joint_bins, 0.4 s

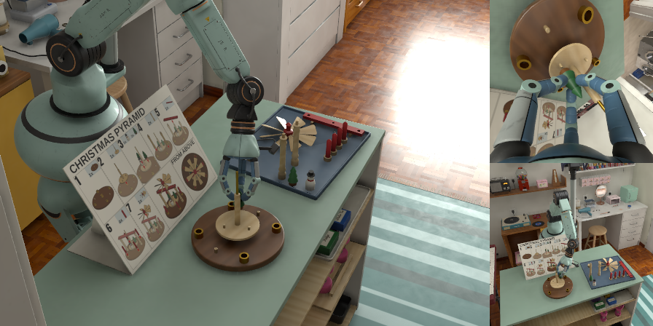R joints -1 35 106 -57 36 119, 520 -115 112, 17 -49 -85, 29 -80 52, 15, tips 0 -15 146, 14 8 146, -14 8 146. Torso joints 300. Base. Camera 1080 -1228 1114, -36 73 -59, 90 44 0

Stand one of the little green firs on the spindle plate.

127 132 128 121 127 136 1 128 128 128 128 128 128 128 128 128 128 128 128 128
